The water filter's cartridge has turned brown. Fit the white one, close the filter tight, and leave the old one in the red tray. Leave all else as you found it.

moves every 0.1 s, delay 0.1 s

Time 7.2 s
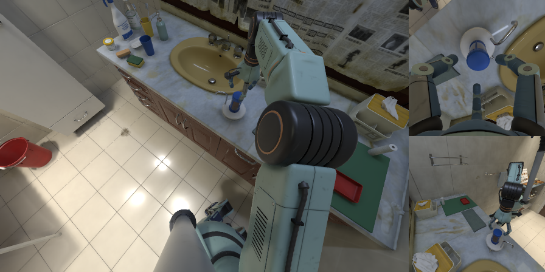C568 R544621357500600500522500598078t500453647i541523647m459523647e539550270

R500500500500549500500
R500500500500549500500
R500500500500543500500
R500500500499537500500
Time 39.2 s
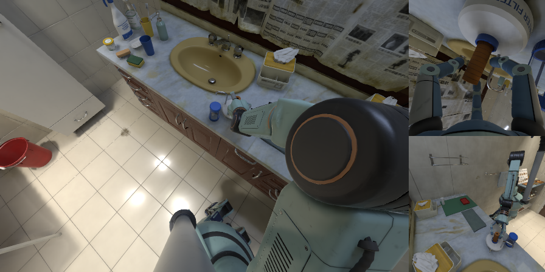C568 R542643356508557582401500510053t500465647i530517647m470517647e541534259

Rt500499500i500500501m500500501
Rt500500501
Rt500504500i496498500m504498500
Rt500504500
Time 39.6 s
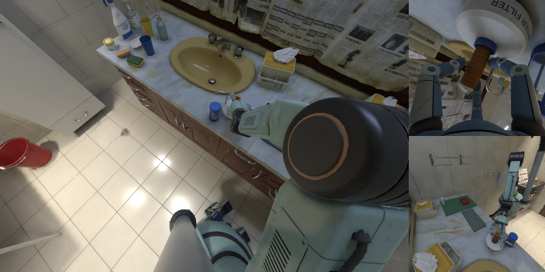C568 R542644356508557582401500510050t500467647i528516647m472516647e541535259

Rt500505500i495497500
Rt500505500i496498500m504497500
Ri496498500m504497500
Rt500501500i500500499m501499500
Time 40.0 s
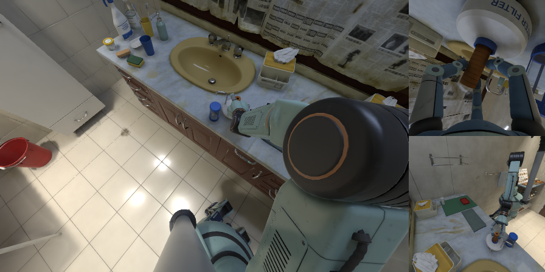C568 R542644356508557582401500510039t500472647i523514647m477514647e541535259

Rt500504499i494496498m505497498
Rt500508497i490493495m510494495
Rt500512495i486491494m514492493
Rm512493494
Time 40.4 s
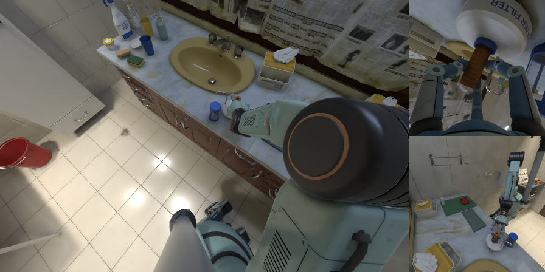C568 R542644356508557582401500510035t500473647i521514646m479513646e541535259

Ri490490495
Ri491489495m510492495
Ri492488495
R501500501
R501495501
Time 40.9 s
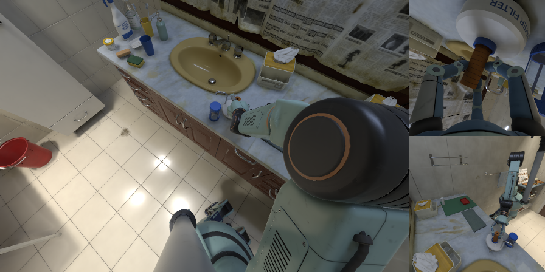C568 R541644356508557582401500510033t500474646i519514645m480513645e541534259

R501490501501500500500
R501483502501499501500i493487495
R502477501
R506467497
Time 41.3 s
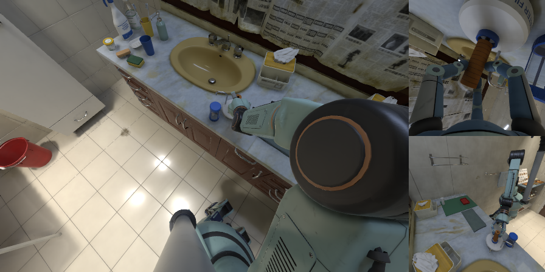C568 R541639356507557582400499509033t500474646i519514645m481513645e542532257

R512463491501501501500i495491497m507491496
R524474480500504502500
R535491471498507502500i495493497m505490497
R539500467498509502500
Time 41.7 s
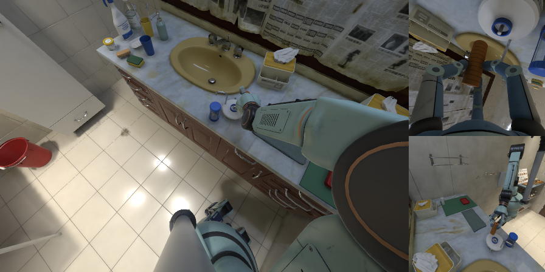C568 R549627350509557581401497513030t500473646i518509645m483513645e544523247

R539502467498510502500i495494497m504489497
R540502466497510502500
R540502466497510502500
R539501467498510501500
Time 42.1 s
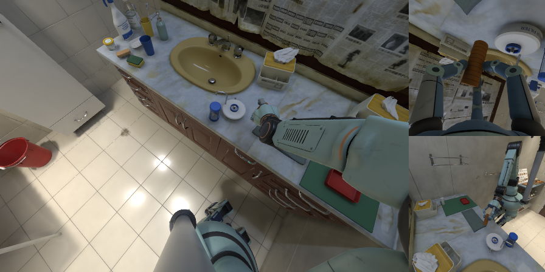C568 R567627335518561577404494528030t500473646i518510645m481512645e549518239

R539501467498510501500i497494498
R540502467497510501500
R541502466497511502500
R540501467497511501500m504489496
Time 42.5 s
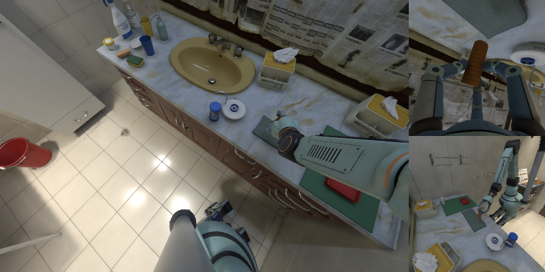C568 R585628320528564572409493542030t500473646i518510645m481511645e553515231

R539502467497511501500
R539502467497511501500
R539502467497511501500
R540501467497511501500i499494499
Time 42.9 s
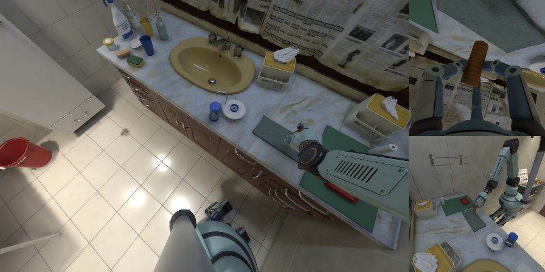C568 R602629305538567564417493556030t500473646i517510645m480510645e557514225

R540501467497511501500
R540501467497511501500
R540502466497511501500
R540502467497511501500
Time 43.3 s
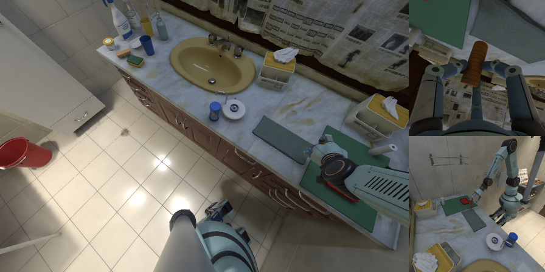C568 R620630290546570554428494569031t500473646i518509645m480510645e561513220

R540502467497511501500
R540501466497511501500
R541501466497510501500
R540502467497510501500
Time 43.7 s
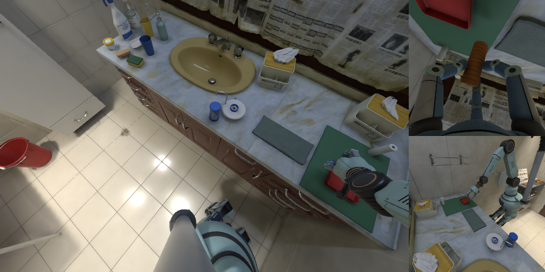C568 R637631276552574544439496579031t500473646i518509645m480510645e565514217

R540503467497510501500
R534512471498509501500
R527521478499507501500
R516524487499504500500
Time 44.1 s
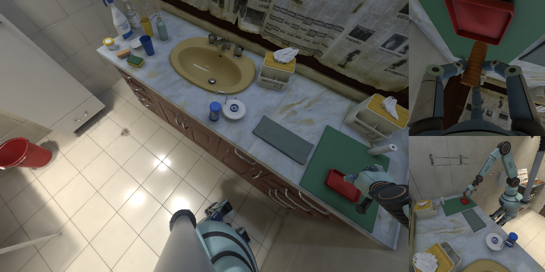C568 R653635262555576534451497587031t500473646i518509645m480510645e572517215

R506520494
R500512498t500513495
hold
R500501500
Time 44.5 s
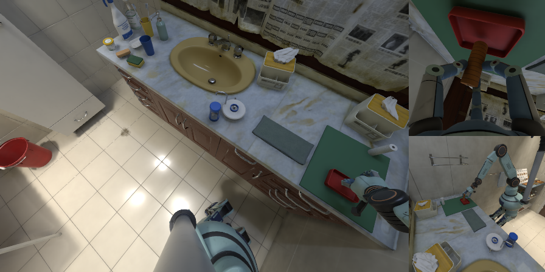C568 R656642260556576532453498588031t500473646i518509645m480510645e578522217

hold
hold
R500503500500501501500
R501507499501501502500
R502510499501500503500
